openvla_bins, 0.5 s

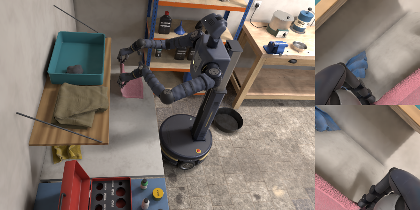R -287 -344 2005, -34 66 66, -92 -9 -38, 0, tips 14 38 126, 22 51 126, 4 53 126, -13 47 122, -27 49 110. L -260 -151 1833, -35 64 68, 94 22 27, 0, tips 14 -37 125, 19 -52 126, 5 -50 125, -12 -46 122, -28 -49 109. Base. Camera 2204, 13 -67 -73

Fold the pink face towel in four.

121 133 132 128 130 126 0 128 128 128 128 128 128 128 128 128 128 128 128 128 128 128 122 133 132 128 130 126 0 128 128 128 128 128 128 128 128 128 128 128 128 128 128 128 128 128 128
